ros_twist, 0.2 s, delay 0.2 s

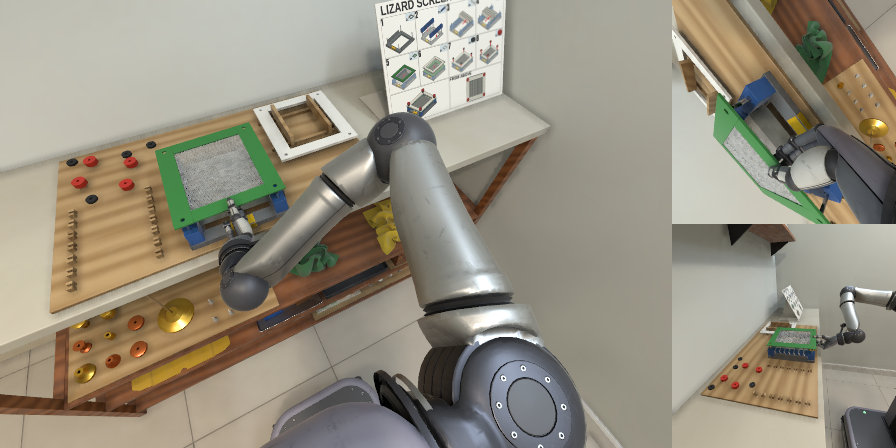R 519 -8 970, 95 -2 30, 30 -5 -95, 0, tips 12 33 104, 19 45 104, 4 45 105, -9 36 47. Base. Head -27 56. Camera 115 -33 1415, 51 -25 -83, -45 -89 0

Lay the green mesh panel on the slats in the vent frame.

twist: {linear: {x: -0.002, y: 0.000, z: 0.003}, angular: {x: 0.00, y: 0.00, z: 0.00}}
gripper: {position: 0.000}
thumb: {thumb_x: 0.000, thumb_y: 0.000, thumb_z: 0.000}
index: {index_x: 0.000, index_y: 0.000, index_z: 0.000}
middle: {middle_x: 0.000, middle_y: 0.000, middle_z: 0.000}
ring: {ring_x: 0.000, ring_y: 0.000, ring_z: 0.000}
cmd_vel: {linear: {x: 0.000, y: 0.000}, angular: {z: 0.00}}
head: {pan: 0.00, tilt: 0.00}
